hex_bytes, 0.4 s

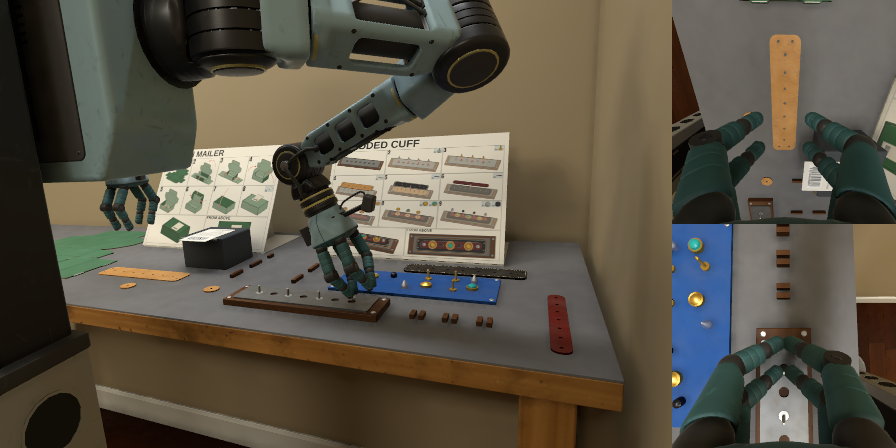R 22 247 699, 38 91 -17, -40 -1 -92, 0, tips 19 -7 131, 19 6 131, -19 8 131, -19 -9 131. L -463 168 987, 1 100 0, 40 0 92, 43, tips 19 29 131, 19 -29 131, -19 -29 131, -19 30 131. Base. Camera 293, -1 20 98, 100 6 0

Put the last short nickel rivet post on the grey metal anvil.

7E07FA839800800800FF18008008008008008008008008008008008008008008008008008009D8800800800800800800800800800800800800800800800
